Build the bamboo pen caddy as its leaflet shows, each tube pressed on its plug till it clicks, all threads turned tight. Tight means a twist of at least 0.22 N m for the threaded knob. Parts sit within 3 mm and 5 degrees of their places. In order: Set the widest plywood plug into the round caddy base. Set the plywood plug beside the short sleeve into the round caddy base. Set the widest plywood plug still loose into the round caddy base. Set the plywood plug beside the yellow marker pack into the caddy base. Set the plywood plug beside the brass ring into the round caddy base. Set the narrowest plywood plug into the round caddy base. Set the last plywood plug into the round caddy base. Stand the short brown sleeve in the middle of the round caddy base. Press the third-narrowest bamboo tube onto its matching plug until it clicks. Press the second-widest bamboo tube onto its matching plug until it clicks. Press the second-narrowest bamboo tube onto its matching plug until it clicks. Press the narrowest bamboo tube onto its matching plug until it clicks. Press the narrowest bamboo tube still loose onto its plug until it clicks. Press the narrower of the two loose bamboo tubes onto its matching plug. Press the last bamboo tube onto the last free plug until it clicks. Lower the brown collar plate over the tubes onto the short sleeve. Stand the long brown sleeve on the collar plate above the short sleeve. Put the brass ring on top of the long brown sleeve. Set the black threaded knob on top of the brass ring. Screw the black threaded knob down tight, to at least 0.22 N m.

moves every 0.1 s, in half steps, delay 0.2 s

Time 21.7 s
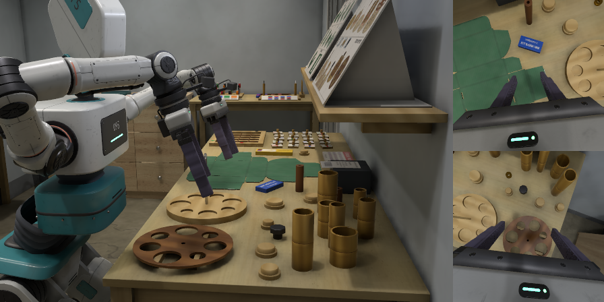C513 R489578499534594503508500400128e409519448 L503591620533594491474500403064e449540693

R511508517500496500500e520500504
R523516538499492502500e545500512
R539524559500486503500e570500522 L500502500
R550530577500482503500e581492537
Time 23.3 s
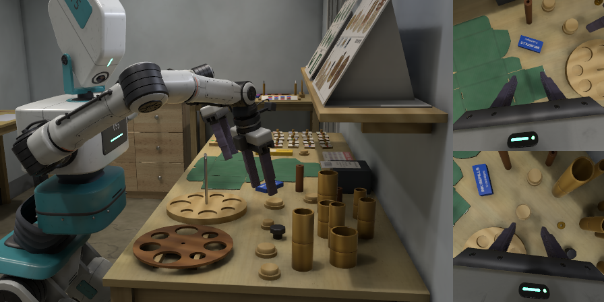C513 R525600557522597514551500414069e459524490 L503592620533594491474500403064e449540693

R518506523501494498500
hold
R503500500
R501500498
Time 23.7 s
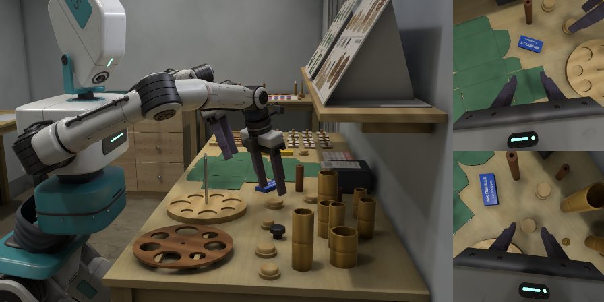C513 R531603566521597515557500418069e465530501 L503592620533594491474500403064e449540693

hold
hold
R504510501
R507522504
R506530505
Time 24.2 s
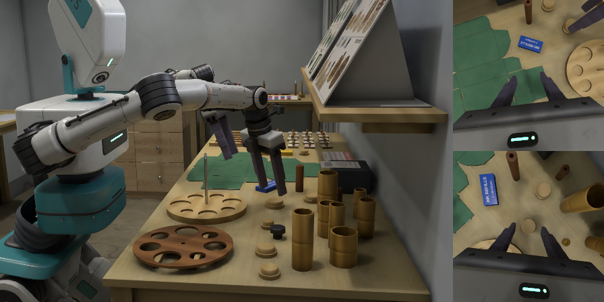C513 R531603565521597515557500418069e465530501 L503592620533594491474500403064e449540693

R507532504498500499500
R507526504
R505516504
R502508501
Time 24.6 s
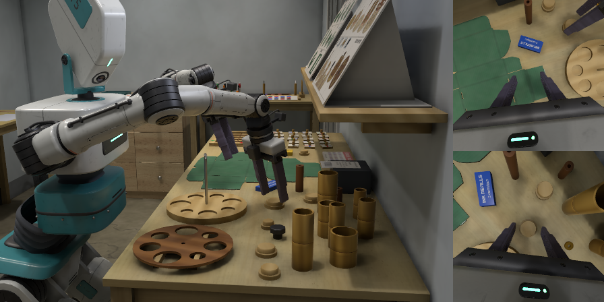C513 R532609566521597515557500418069e466533503 L503592620533594491474500403064e449540693

hold
hold
R500500500500500500465
hold
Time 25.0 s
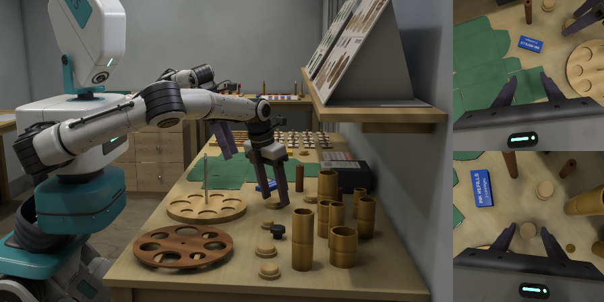C513 R533611567522597515557500418069e467534503 L503592620533594491474500403064e449540693

hold
hold
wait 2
R499498502
R496484502
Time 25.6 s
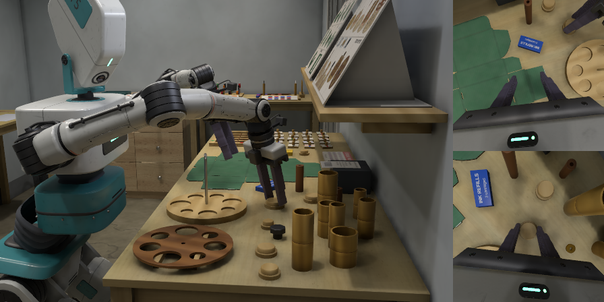C513 R533611567522597515557500418045e467534503 L503592620533594491474500403064e449540693

R486470504499498502500
R458460509497494503500
R426458516496490505500
R407466521496486505500e474452484
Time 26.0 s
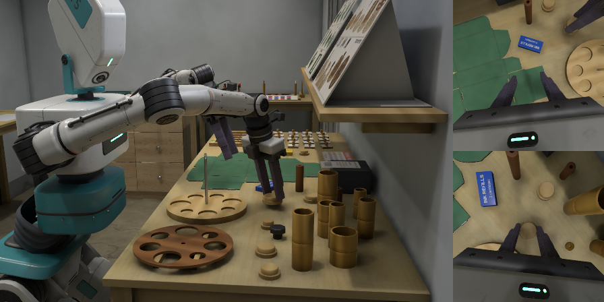C513 R530607568521597514558500419045e466532503 L503592620533594491474500403064e449540693

R398474524496484507500
R396484524496486507500
R394490523495486506500
R393494522494484508500
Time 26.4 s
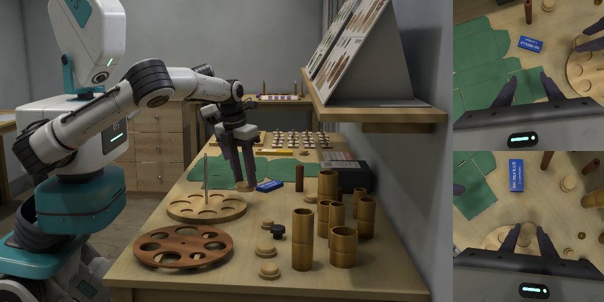C513 R510599572516598513566499425045e461523500 L503592620533594491474500403064e449540693

R392498516495484509500
R395504500496484507500e480476486
R400506481496484505500
R414508456497486503500
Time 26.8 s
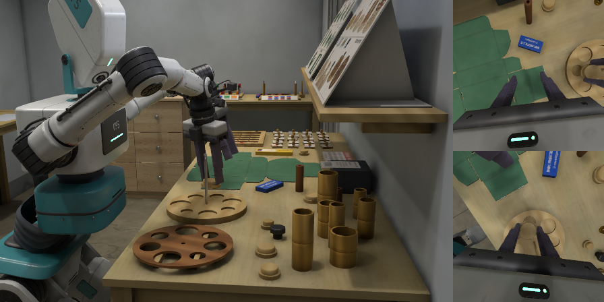C513 R486599576511599511575499433045e457517499 L503592620533594491474500403064e449540693

R434514439500488503500
R462522449502492501500
R483530470
R493522486499498502500
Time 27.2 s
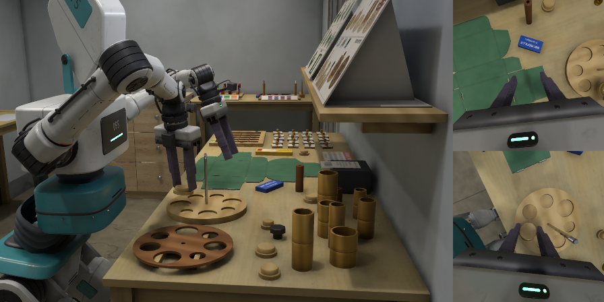C513 R469601566509599511581500441045e451513489 L503592620533594491474500403064e449540693

R498508496
R500502500
hold
hold
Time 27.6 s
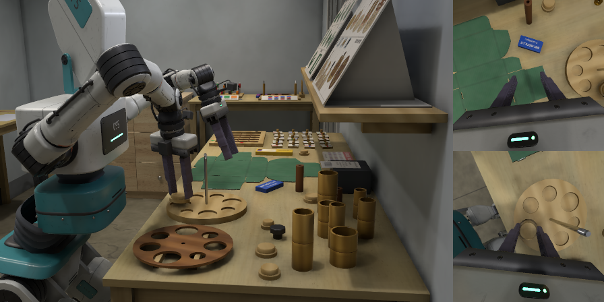C513 R467605563508599511582500442045e451515485 L503592620533594491474500403064e449540693

hold
R502504501
R502508501
R502508501
R502508501
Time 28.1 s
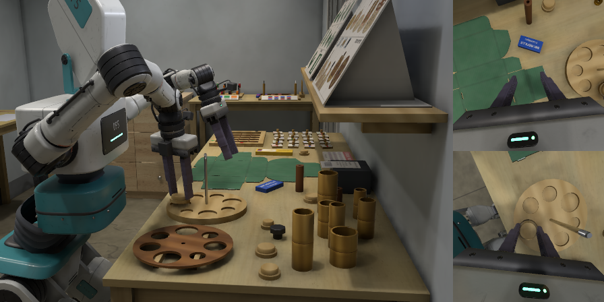C513 R468606563508599511582500442045e451515485 L503592620533594491474500403064e449540693

R502508501503500500500
R502506501505500497500
R500504500509500492500
R501504498511500491500
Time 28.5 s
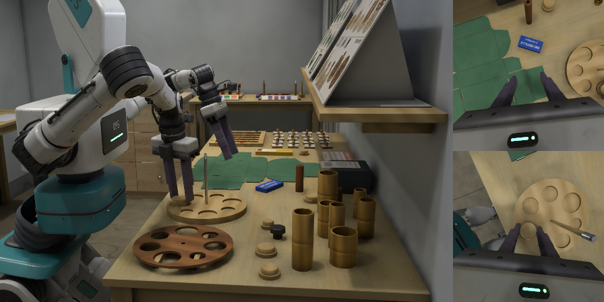C513 R468607564508599512582500442045e452516485 L503592620533594491474500403064e449540693

R501508498511500493500
R500512500508500496500e493500486
R500516500
R498522499500500500500
